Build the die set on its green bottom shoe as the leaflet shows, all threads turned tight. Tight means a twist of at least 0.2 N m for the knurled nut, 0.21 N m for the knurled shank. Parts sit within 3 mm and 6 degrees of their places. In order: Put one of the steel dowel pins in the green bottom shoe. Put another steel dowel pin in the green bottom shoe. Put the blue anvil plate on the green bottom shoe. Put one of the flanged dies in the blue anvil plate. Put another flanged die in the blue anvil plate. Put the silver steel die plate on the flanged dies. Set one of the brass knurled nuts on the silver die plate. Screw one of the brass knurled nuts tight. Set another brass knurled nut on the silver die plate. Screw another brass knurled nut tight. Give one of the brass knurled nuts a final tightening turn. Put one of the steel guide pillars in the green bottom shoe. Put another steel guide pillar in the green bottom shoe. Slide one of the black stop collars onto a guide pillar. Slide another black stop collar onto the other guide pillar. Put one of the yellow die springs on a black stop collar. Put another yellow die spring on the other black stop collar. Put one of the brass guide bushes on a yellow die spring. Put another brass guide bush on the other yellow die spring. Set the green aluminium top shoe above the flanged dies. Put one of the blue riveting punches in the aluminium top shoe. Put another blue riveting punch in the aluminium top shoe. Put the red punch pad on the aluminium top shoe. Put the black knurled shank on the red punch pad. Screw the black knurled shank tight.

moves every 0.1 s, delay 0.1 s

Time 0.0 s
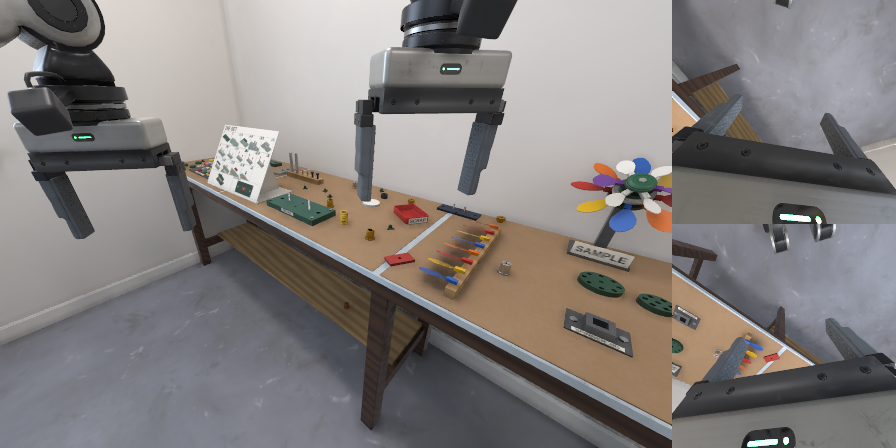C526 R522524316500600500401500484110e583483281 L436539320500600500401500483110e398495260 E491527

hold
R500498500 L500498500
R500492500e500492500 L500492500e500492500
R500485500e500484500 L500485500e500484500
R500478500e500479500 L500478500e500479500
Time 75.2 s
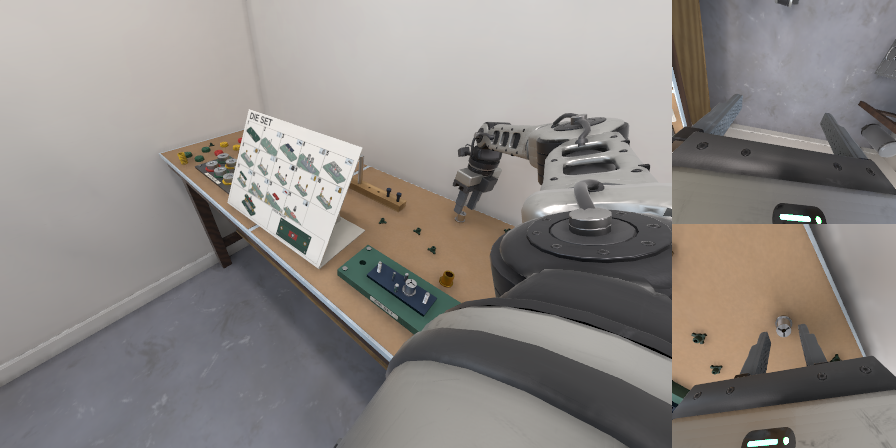C539 R593611398500600500592500540040e581537330 L393534266500600500431500428110e398490195 E454540

R500509500
R499514500
R499516500
R500512500
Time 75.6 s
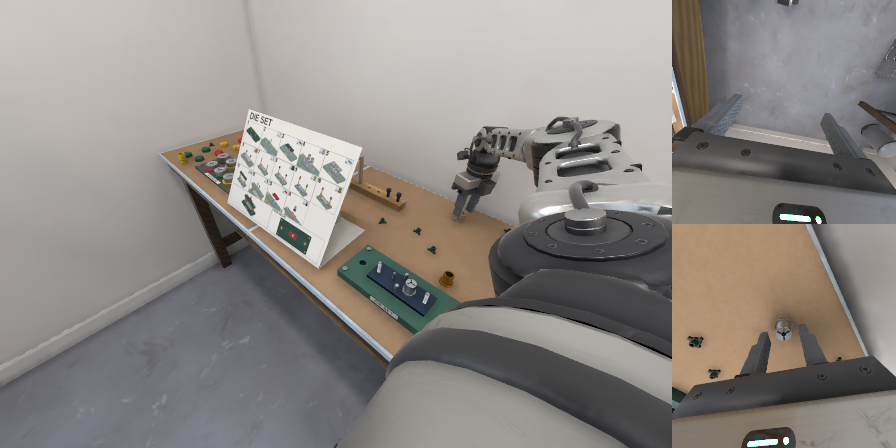C539 R593615398500600500592500539040e580538330 L394534266500600500431500428110e398490195 E454540

R500507500
hold
hold
R500500500500500500460
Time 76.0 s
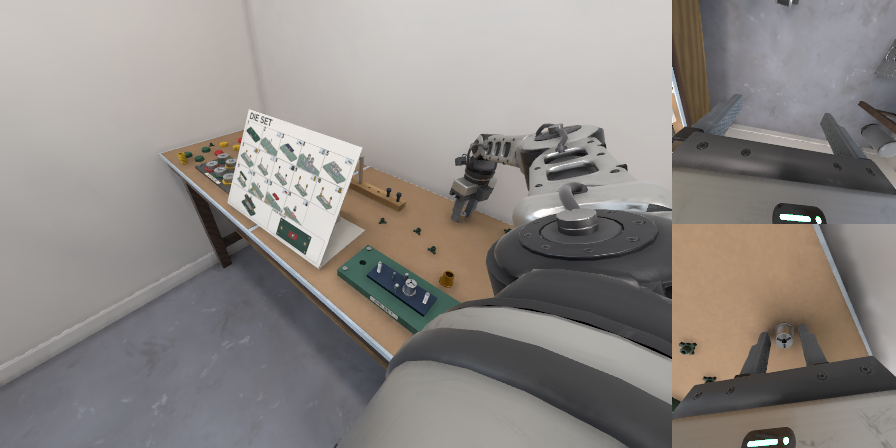C539 R593618398500600500592500539040e578540331 L394534266500600500431500428110e398490195 E454540

hold
hold
hold
hold
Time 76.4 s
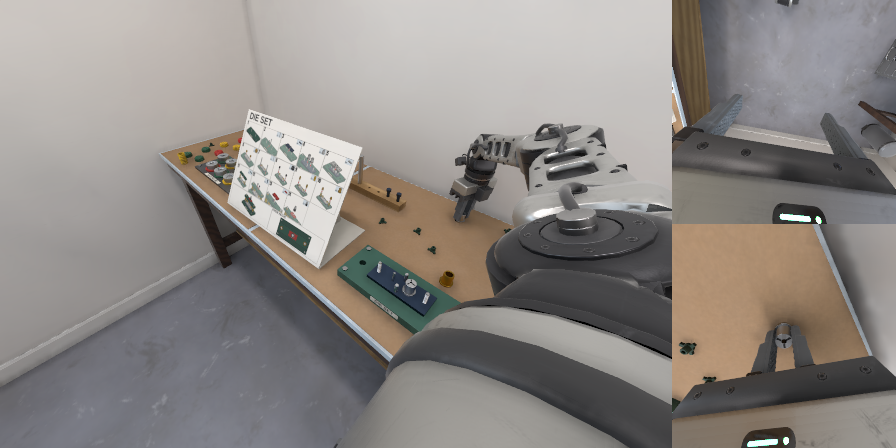C539 R593618398500600500592500539021e578540331 L394534266500600500431500428110e398490195 E454540

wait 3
R500500499
hold
hold
R501500500
hold
R500498500
R499488499
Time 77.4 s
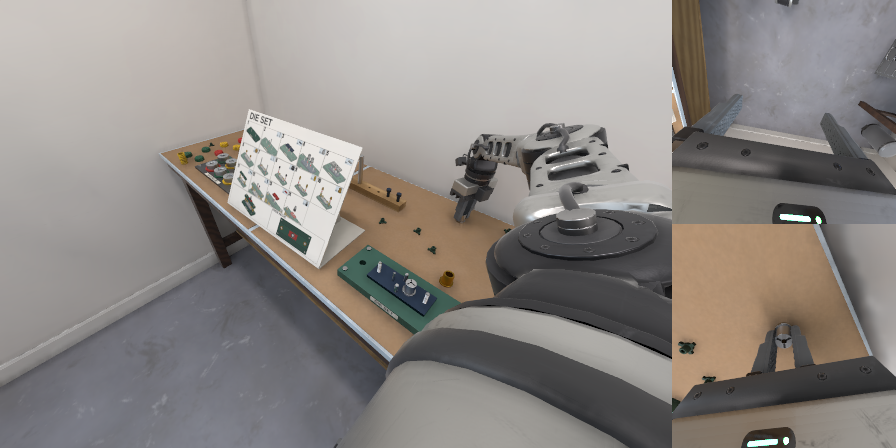C539 R593618398500600500592500539021e579540331 L394534266500600500431500428110e398490195 E454540

R496476497500498500500
R489470488500496500500
R480470481500494500500
R473473473500493500500
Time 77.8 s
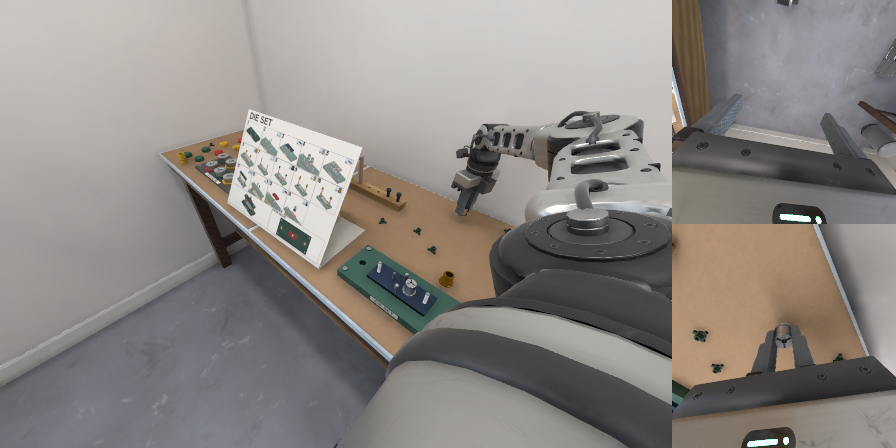C539 R590608394500600500590500543021e588532324 L394534266500600500431500428110e398490195 E454540

R466477467500492500500e526485471
R462482462500491501500e522489472
R459487460499491501500e516491477
R459491459499491500500e512492481
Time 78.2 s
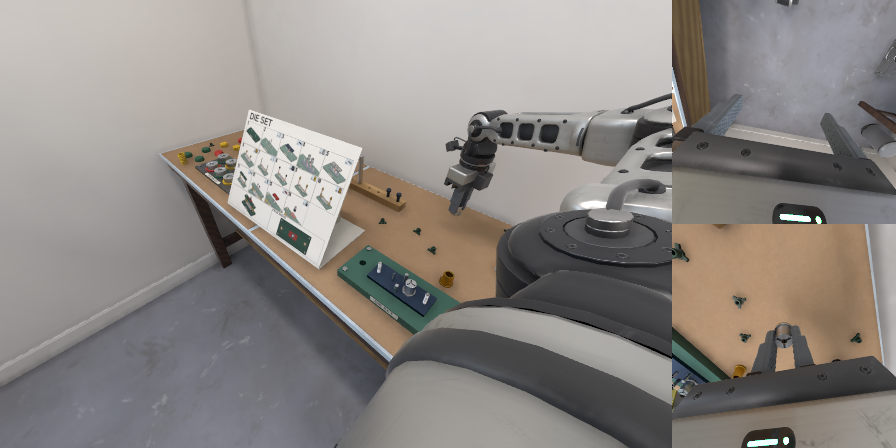C539 R577600382500600501585499552021e596527314 L394534266500600500431500428110e398490195 E454540

R458494460499491501500
R458497459499491501500
R458500459499491500500
R458502459499491500500
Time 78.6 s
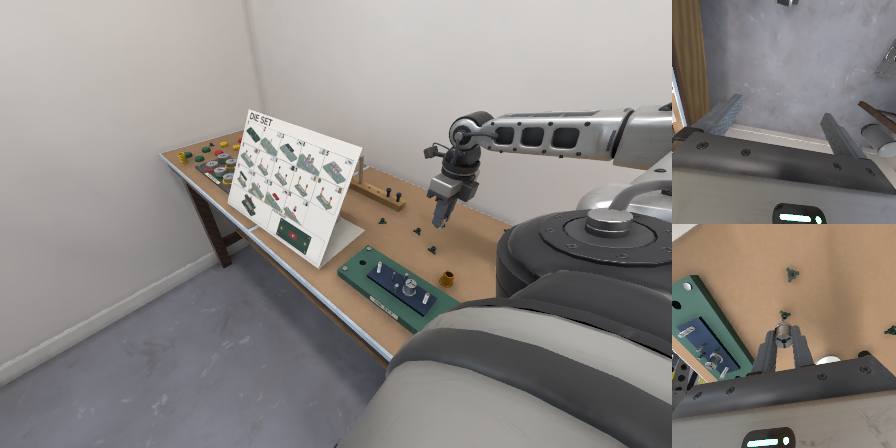C539 R560597365500600501578499563021e600524308 L393534266500600500431500428110e398490195 E454540

R458504460499490501500e499503503
R459506460499490501500e498505506
R460507461499490500500e493505513
R466508466499491500500e491505515
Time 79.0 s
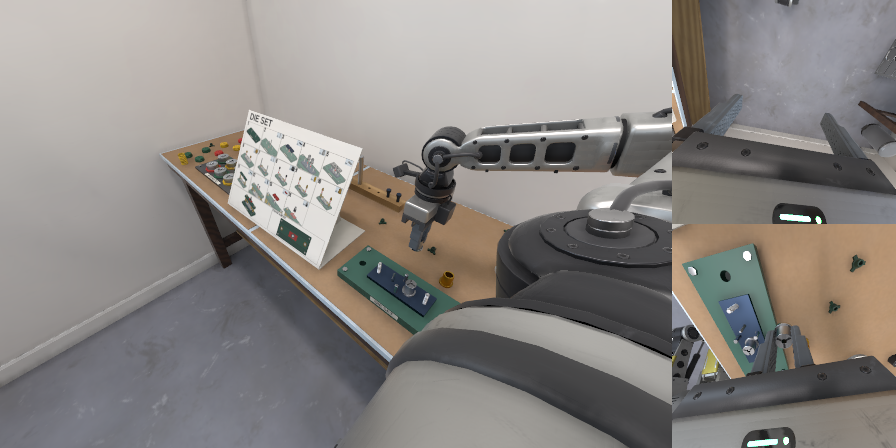C539 R542599348500600500568500573021e600525308 L394534266500600500431500428110e398490195 E454540

R475507475500493501500e492505512
R486505486500495501500
R494501495
R499500499
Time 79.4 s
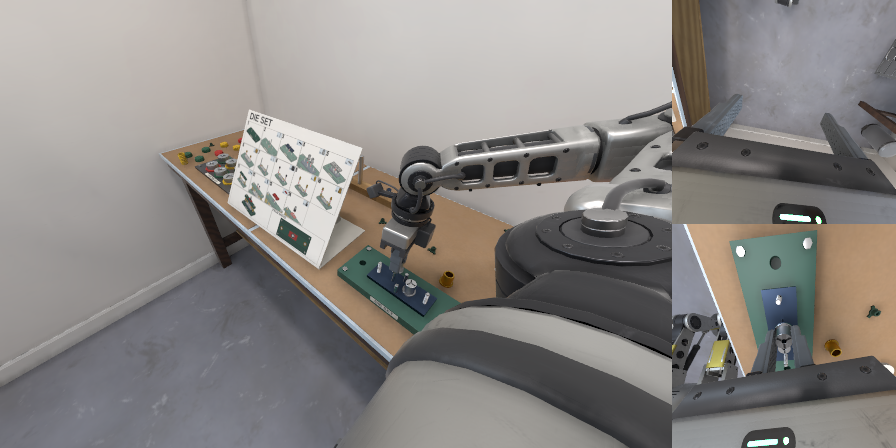C539 R531602337500600500559500580021e597526314 L394534266500600500431500428110e398490195 E454540

hold
hold
R500502500
R500505500
R500507500
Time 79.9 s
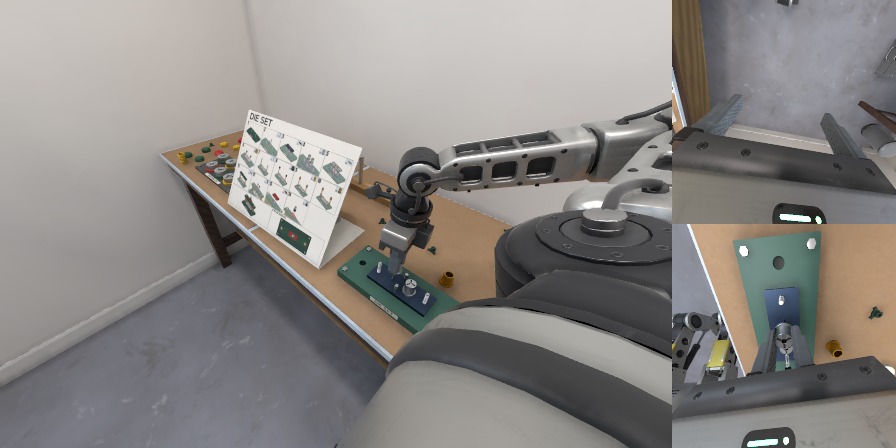C539 R531602336499600500559500581021e596526314 L394534266500600500431500428110e398490195 E454540

R500508500
R500507500
R500507500
R500509500
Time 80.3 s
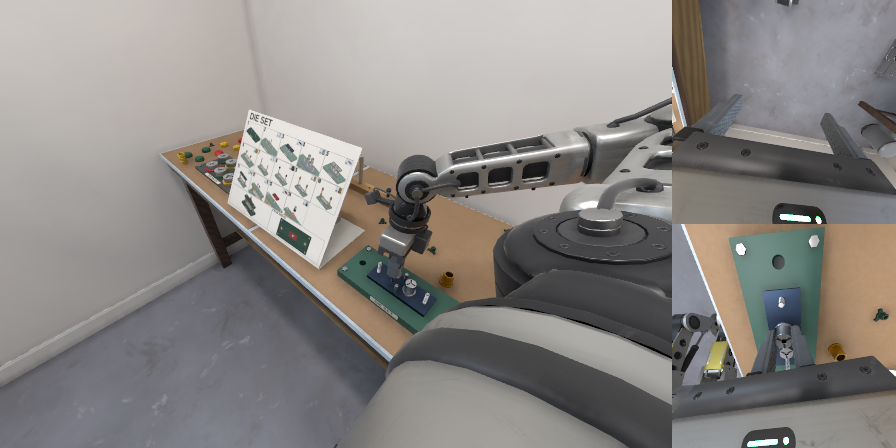C539 R531605336500600500559500581021e596527315 L394534266500600500431500428110e398490195 E454540

R500513500
R500513500
R500509500
R500505500
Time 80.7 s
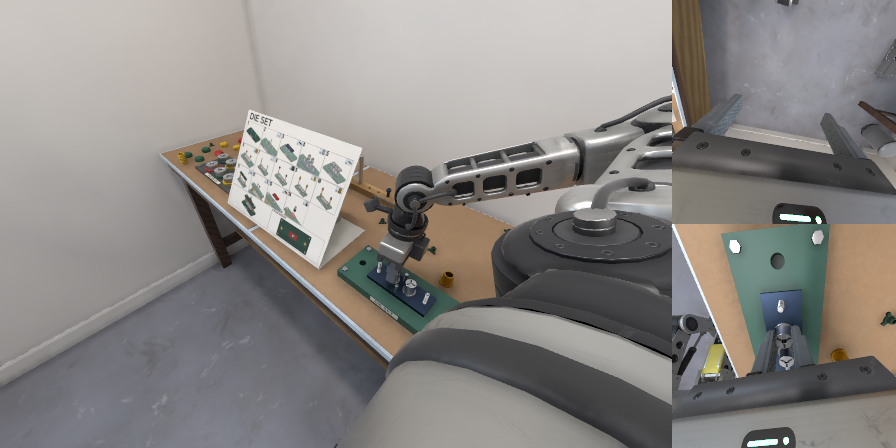C539 R531610336500600500559500581021e595527316 L393534266500600500431500428110e398490195 E454540

hold
hold
R500501500500500500510
R500501500500500500506
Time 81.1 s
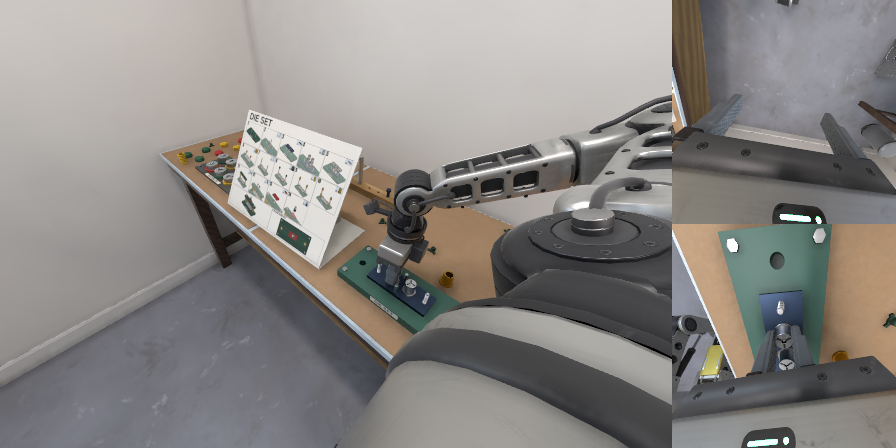C539 R531611336500600500559500581021e594528317 L393534266500600500431500428110e398490195 E454540

hold
hold
R500498500
R500489500
R500477500
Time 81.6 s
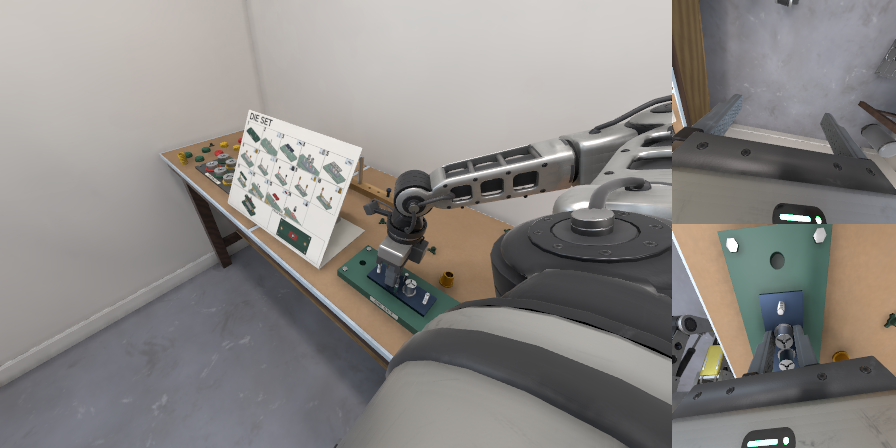C539 R531611336500600500559500581027e594528317 L393534266500600500431500428110e398490195 E454540

R500465499
R501457499
R501452500e507499489
R501451500e504504493
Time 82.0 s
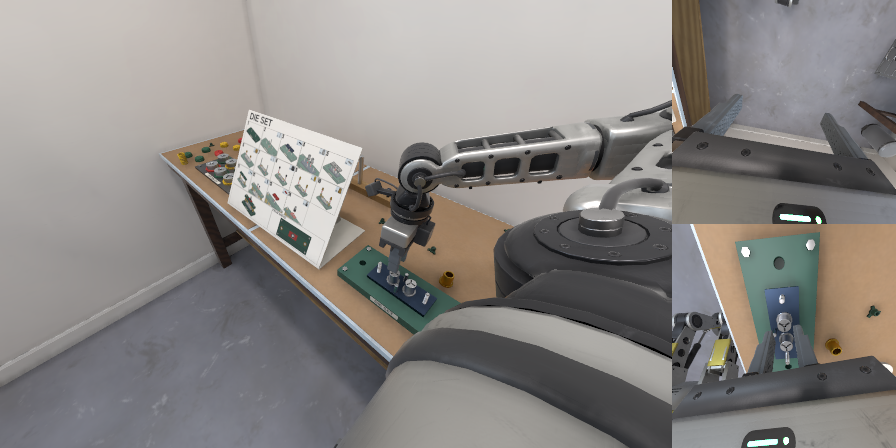C539 R531597336499600500559500581027e597525313 L393534266500600500431500428110e398490195 E454540

R500451500
R500451500
R500450501
R500451501
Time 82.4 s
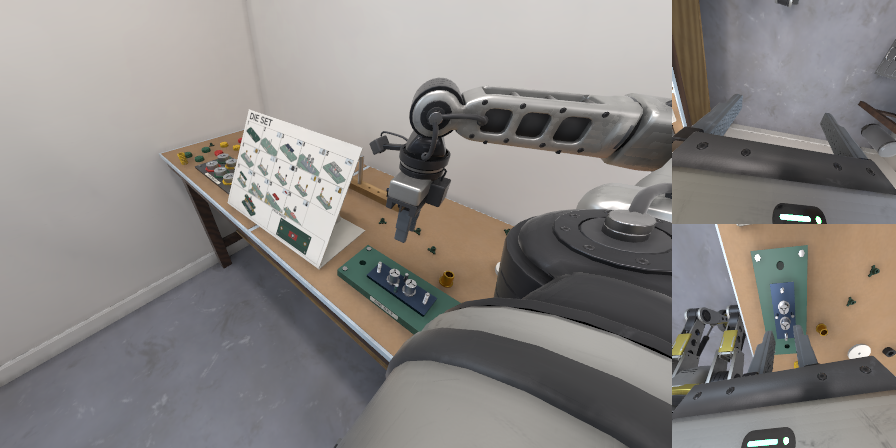C539 R531576336499600500559500581027e599526311 L394534266500600500431500428110e398490195 E454540

R499452500
R499456500
R499467500
R499477500e491498510
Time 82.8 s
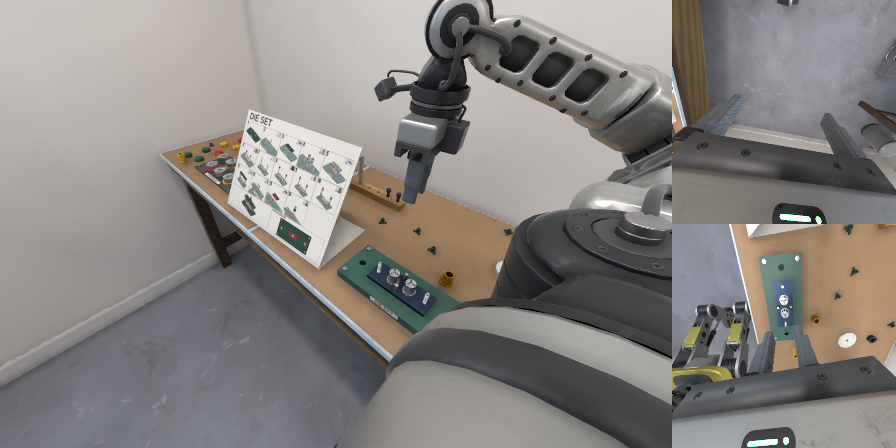C539 R531555336499600500559500581027e595528316 L394534266500600500431500428110e398490195 E454540

R499487501e495495505
R500496501500500499500e499496501
hold
R500500500
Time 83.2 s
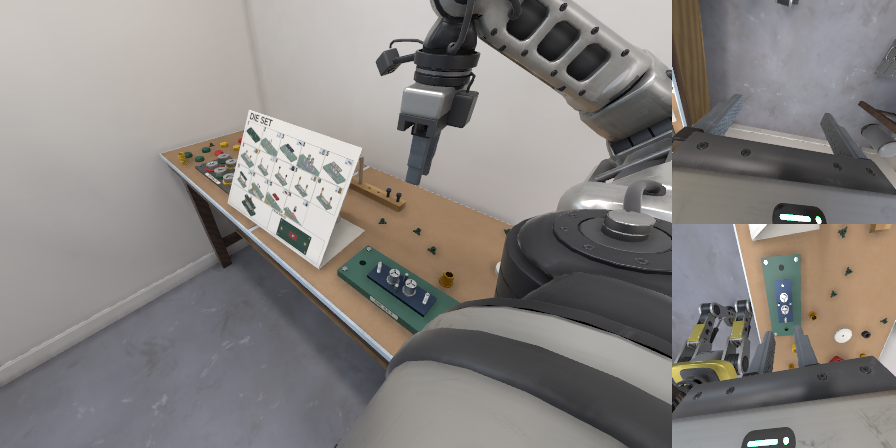C539 R531549336500600500559500581027e593527319 L394534266500600500431500428110e398490195 E454540

hold
B506500496
B518500488
B533499478
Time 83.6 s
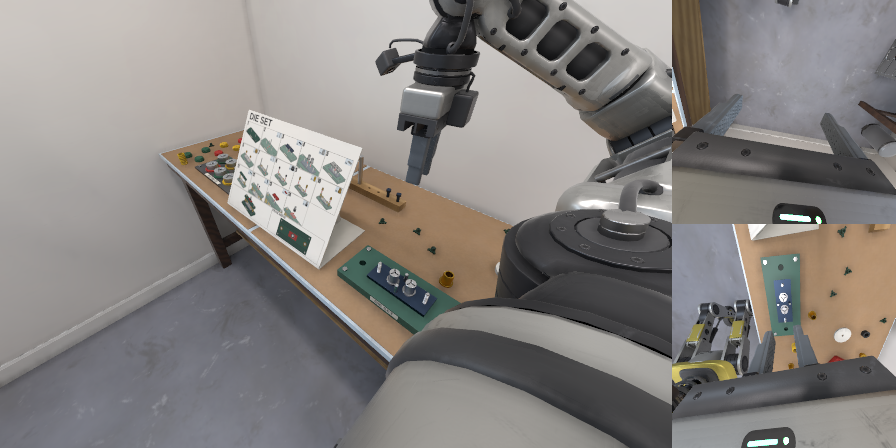C539 R531549336500600500559500581027e592527319 L393534266500600500431500428110e397490195 E454540

B546499469
L499501502 B555498464
B558498462
B556498463
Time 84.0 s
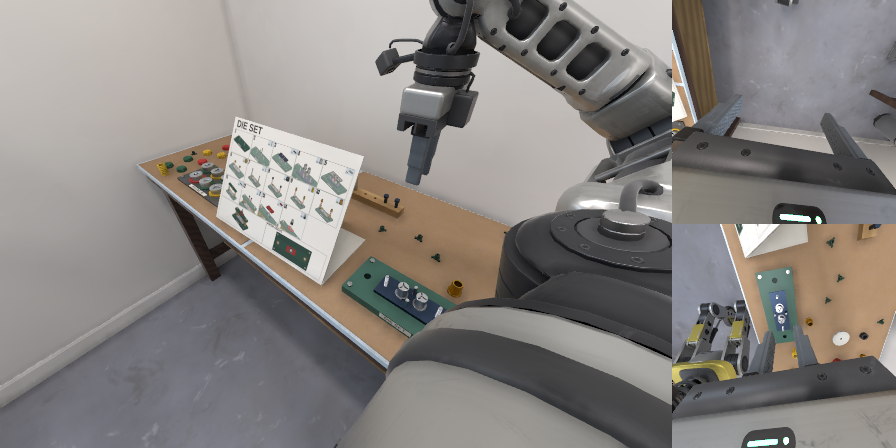C539 R531549336500600500559500581027e593526319 L393534266500600500431500428110e398490195 E454540

R501500500 L501500501 B550499467
B539499474
L501499499 B525499483
R501500499 L501499497 B511499493
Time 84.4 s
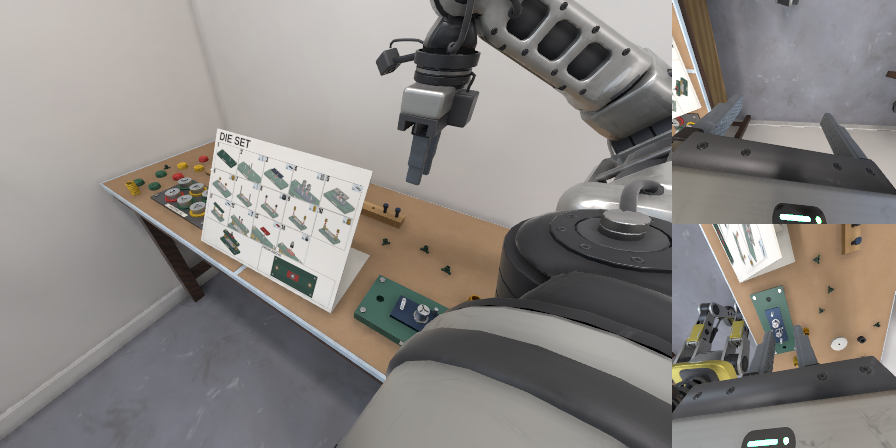C540 R531549336500600500559500581027e593526318 L394534266500600500430500428110e398490195 E454540

B509500505
B520501516
B536501526
R496501502 B549501533
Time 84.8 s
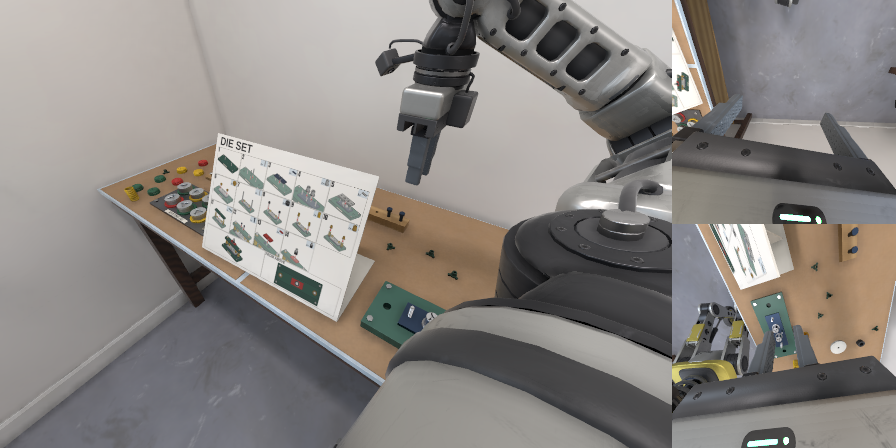C539 R530549336500600501559500581027e589527322 L393534266500600500431500428110e396490196 E454540

B556502538
B559502539
L499500499 B556502537
B548501533
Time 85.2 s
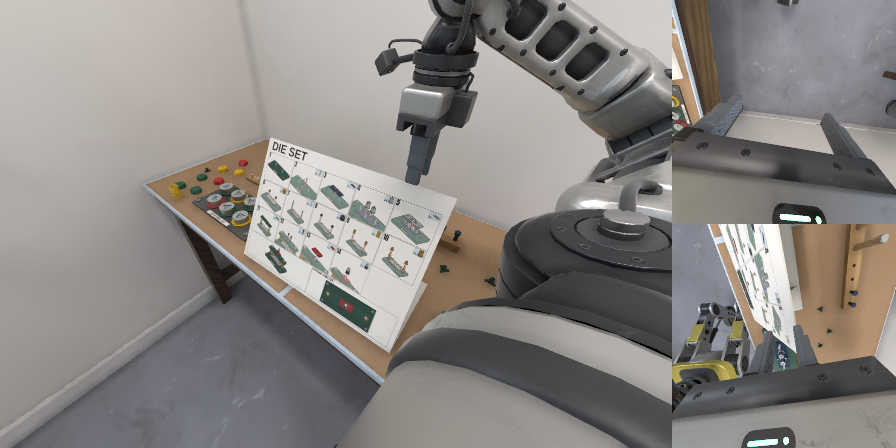C539 R530549336500600500559500581027e589527322 L393534266500600500431500428110e396490195 E454540

B535501525
B521501515
R502499499 L502499499
L502499500
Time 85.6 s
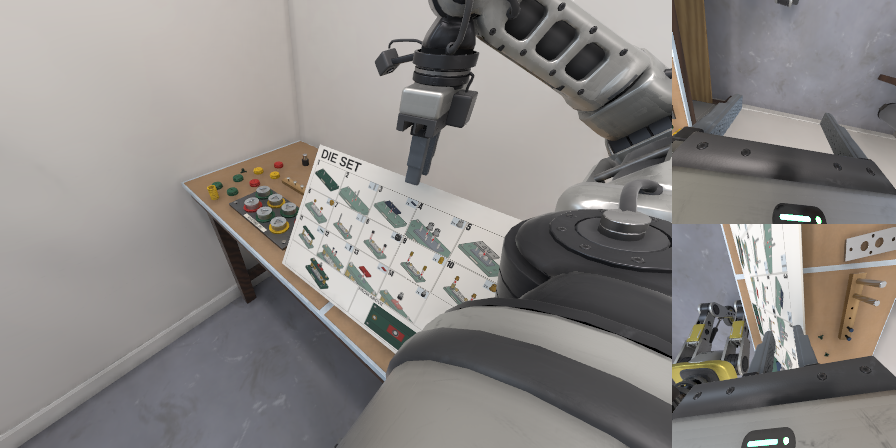C540 R531549336500600500559500581027e593526319 L393534266501600500430500428110e398490194 E454540

hold
hold
hold
hold
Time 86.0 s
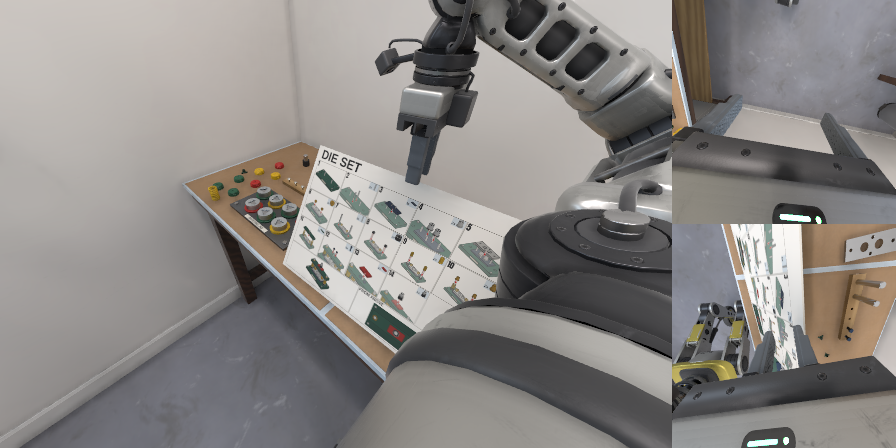C539 R531549336500600500559500581027e592527319 L394534266500600500431500428110e398490195 E454540

hold
R507498505500507500500
R515497511500515500500e508492488
R526497523500523500500e515482477
